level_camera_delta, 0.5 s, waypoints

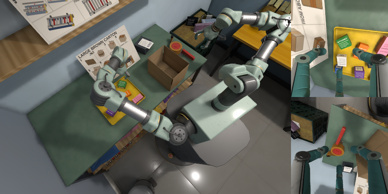R 357 732 743, -19 94 29, -84 0 -54, 65, tips 0 -40 147, 35 20 147, -35 20 146. L -225 812 525, -24 97 5, 95 24 -21, 77, tips 0 46 147, 40 -24 147, -40 -23 147. Base. Camera 1782, -4 91 40, 100 5 0

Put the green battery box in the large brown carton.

R499500501t500499501i500500500m500500500 L494622499500502500501t500500500i500500500m500500500 B500500500
